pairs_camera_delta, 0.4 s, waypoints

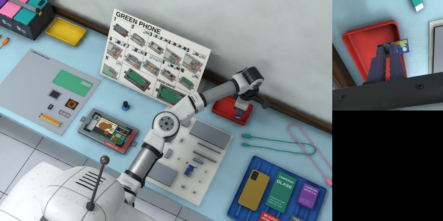R 297 2 1830, -5 53 85, -45 75 -49, 8. Base. Camera 1627, 4 -50 -86

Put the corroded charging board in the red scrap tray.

position x=+17 y=+0 z=+15 rotation rx=+0.6 ry=+0.2 rz=+0.0 grip=-2 | base forward=+0 left=+0 turn_left=+0.0
